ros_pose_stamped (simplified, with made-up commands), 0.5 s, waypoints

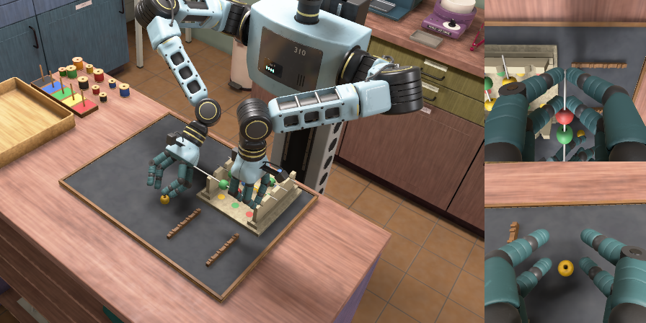R 571 -49 70, 78 1 -62, -1 -100 -2, 32, tips 19 -24 131, 19 24 131, -19 24 131, -19 -24 131. L 515 174 143, 0 5 -100, 100 0 0, 0, tips 19 8 131, 19 -8 131, -19 -8 131, -19 7 131. Base. Camera 1174 576 949, -62 -41 -67, -61 79 8
right_pose: {position: {x: 0.5706, y: -0.0492, z: 0.0701}, orientation: {x: -0.901, y: 0.006, z: -0.434, w: 0.007}}
right_gripper: {position: 0.0323}
right_thumb: {thumb_x: 0.0186, thumb_y: -0.0243, thumb_z: 0.1312}
right_index: {index_x: 0.0186, index_y: 0.0242, index_z: 0.1311}
right_middle: {middle_x: -0.0186, middle_y: 0.0243, middle_z: 0.1311}
right_ring: {ring_x: -0.0186, ring_y: -0.0242, ring_z: 0.1310}
left_pose: {position: {x: 0.5154, y: 0.1736, z: 0.1432}, orientation: {x: -0.707, y: -0.706, z: -0.017, w: 0.018}}
left_gripper: {position: 0.0000}
left_thumb: {thumb_x: 0.0185, thumb_y: 0.0075, thumb_z: 0.1312}
left_index: {index_x: 0.0186, index_y: -0.0080, index_z: 0.1310}
left_middle: {middle_x: -0.0186, middle_y: -0.0080, middle_z: 0.1309}
left_ring: {ring_x: -0.0186, ring_y: 0.0074, ring_z: 0.1311}
base: {forward: 0.0000, left: 0.0000, turn_left: 0.000}

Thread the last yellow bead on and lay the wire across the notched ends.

right_pose: {position: {x: 0.5711, y: -0.0491, z: 0.0612}, orientation: {x: -0.898, y: -0.001, z: -0.439, w: 0.000}}
right_gripper: {position: 0.0322}
right_thumb: {thumb_x: 0.0186, thumb_y: -0.0241, thumb_z: 0.1311}
right_middle: {middle_x: -0.0186, middle_y: 0.0237, middle_z: 0.1306}
right_ring: {ring_x: -0.0186, ring_y: -0.0236, ring_z: 0.1304}
left_pose: {position: {x: 0.5154, y: 0.1735, z: 0.1432}, orientation: {x: -0.707, y: -0.706, z: -0.016, w: 0.018}}
left_thumb: {thumb_x: 0.0185, thumb_y: 0.0034, thumb_z: 0.1297}
left_index: {index_x: 0.0186, index_y: -0.0002, index_z: 0.1280}
left_middle: {middle_x: -0.0186, middle_y: -0.0023, middle_z: 0.1284}
left_ring: {ring_x: -0.0186, ring_y: 0.0019, ring_z: 0.1289}
